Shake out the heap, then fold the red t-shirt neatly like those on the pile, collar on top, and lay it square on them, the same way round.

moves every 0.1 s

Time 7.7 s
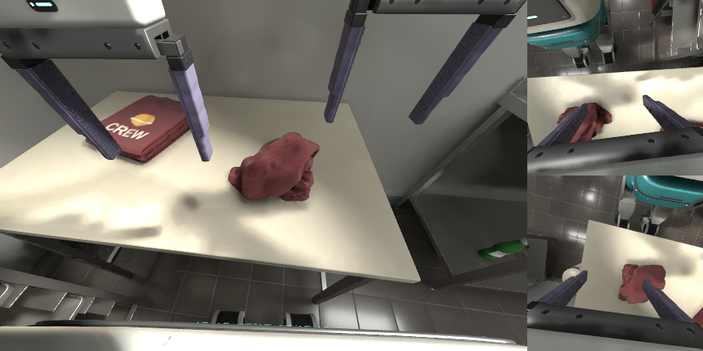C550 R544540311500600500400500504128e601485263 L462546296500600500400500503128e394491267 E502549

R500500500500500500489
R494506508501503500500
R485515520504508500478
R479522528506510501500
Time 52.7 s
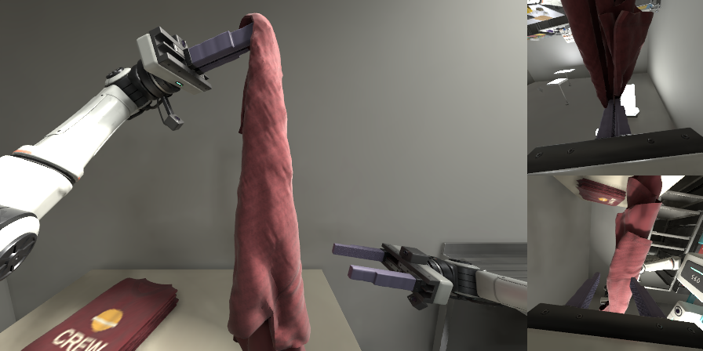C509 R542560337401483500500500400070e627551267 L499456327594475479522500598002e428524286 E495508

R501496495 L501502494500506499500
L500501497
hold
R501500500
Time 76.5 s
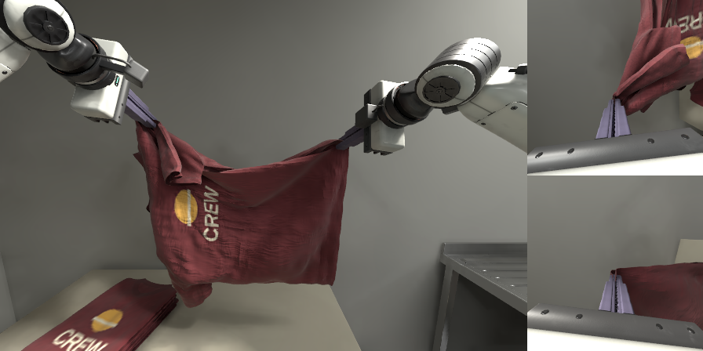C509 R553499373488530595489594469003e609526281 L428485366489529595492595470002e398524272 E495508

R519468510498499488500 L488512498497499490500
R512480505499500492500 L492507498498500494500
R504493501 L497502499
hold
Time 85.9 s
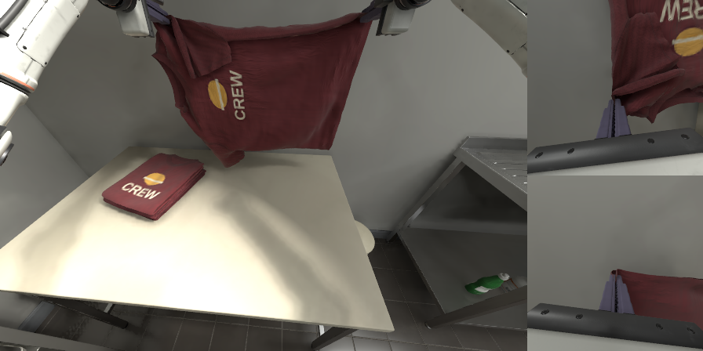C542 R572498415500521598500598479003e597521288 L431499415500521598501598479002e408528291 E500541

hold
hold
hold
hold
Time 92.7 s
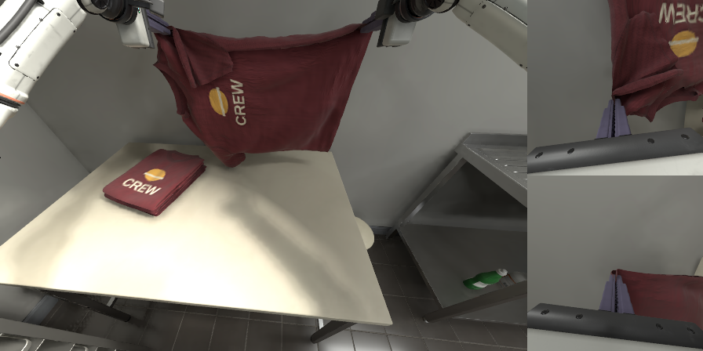C543 R572508409501525597500597475003e604524285 L431509409500526597500597474002e402532289 E500542

R500525479494500500500 L500524478495500500500
R500525476495500500500 L500524476495500500500
R500525475495500500500 L500525476494500500500
R500525476494500500500 L500525476494500500500
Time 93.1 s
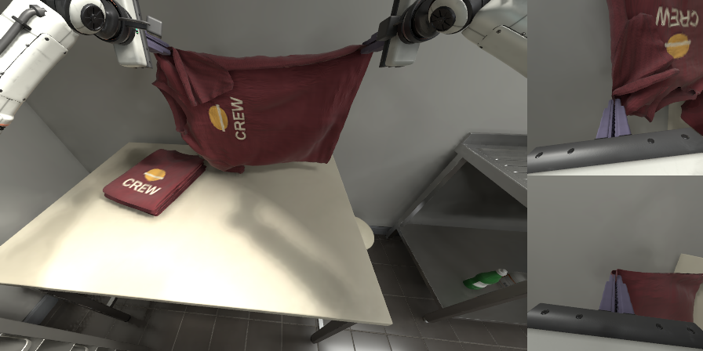C543 R572519398501533594500594467003e611527280 L431520399500533594500594467002e394537285 E500542

R500524476494500500500 L500525476494500500500
R500524476494500500500 L500525476494500500500
R500525476494500500500 L500524476494500500500
R500525476494500500500 L500524476494500500500e486505487
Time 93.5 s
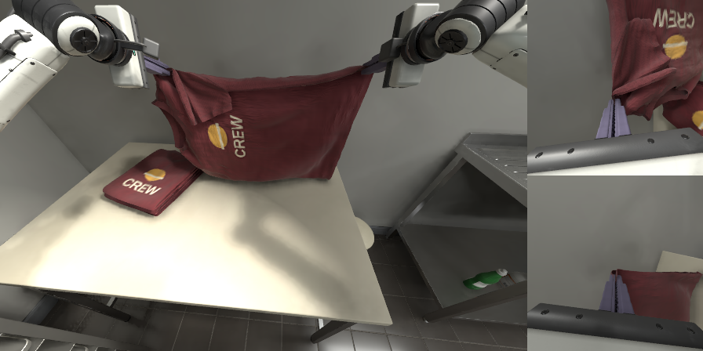C543 R572530388501540591500591460003e617531274 L431531388500541591500591459002e388542280 E500542

R501524476494500500500 L500524476495500500500e487505487
R501525476494500500500 L500525475495500500500e487505486
R500525476495500500500 L500525476494500500500
R500525476494500500500 L499525476494500500500
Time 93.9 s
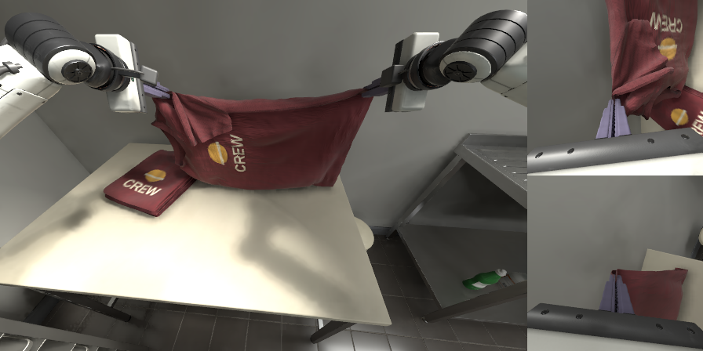C543 R572542377501547588500588453003e622534269 L431543377500548588500588452002e382545274 E500542

R500525476494500500500 L500524476494500500500
R500524475494500500500 L500524475494500500500
R500524475494500500500 L500524475494500500500
R500524476494500500500 L500525476494500500500
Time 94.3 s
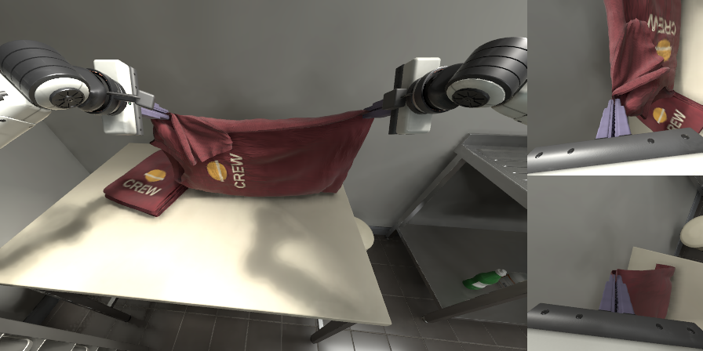C543 R572553366501555584500584445003e626536263 L431554366500555584500584445002e378548268 E500542

R500525476495500500500 L500524476495500500500
R500525476495500500500 L500524476494500500500
R500524476494500500500 L500524475494500500500
R500524476493500500500 L500524476493500500500
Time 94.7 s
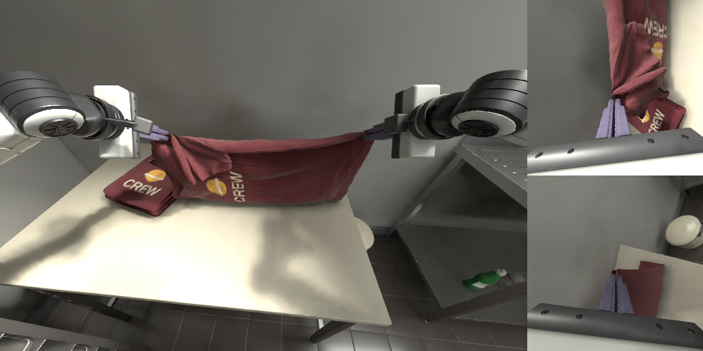C543 R572563357501560580500580440003e630538258 L431563357500560580500580440002e374549262 E500542

R500523476492500500500 L500524477492500500500
R500523476491500500500 L500523477491500500500e495499493
R501524477491500500500e503501491 L500523476491500500500e495497492
R500523477491500500500 L500523476492500500500
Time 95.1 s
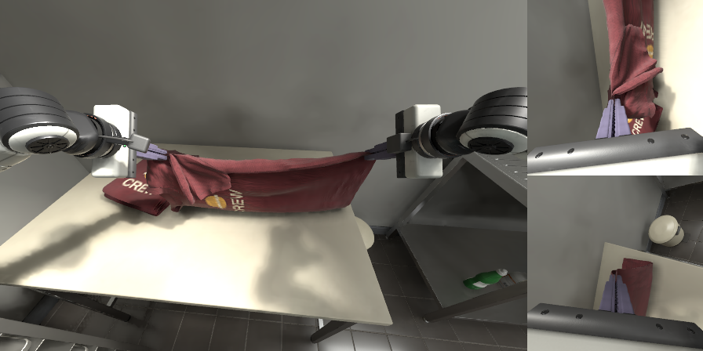C543 R572572346500570572500572430003e631539254 L431572347500570572500572430002e372548258 E500542

R500522476492500500500 L500523476492500500500
R500524476492500500500 L500524476491500500500
R500523477491500500500 L500523476491500500500
R500523477491500500500 L500523477491500500500
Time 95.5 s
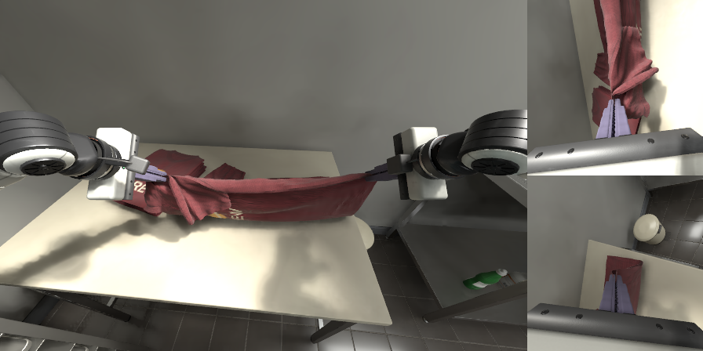C543 R572582336500578563500563422003e633540250 L431583336500578563500563422002e370549254 E500542

R500523476492500500500 L500523476491500500500
R500523476492500500500 L500522476492500500500
R500523476491500500500 L500522476492500500500
R500522476491500500500 L500523476492500500500
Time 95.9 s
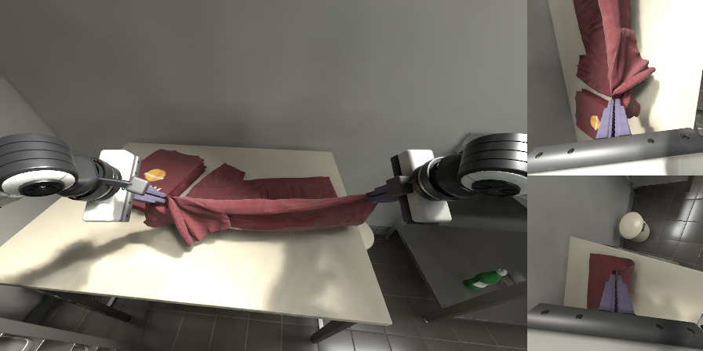C543 R572594324500586551500551414003e634541248 L431594324500586551500551414002e369550251 E500542

R500523476492500500500 L500523476491500500500
R500522476492500500500 L500522476491500500500
R500522476491500500500 L500522476491500500500
R501522476491500500500 L500522476491500500500
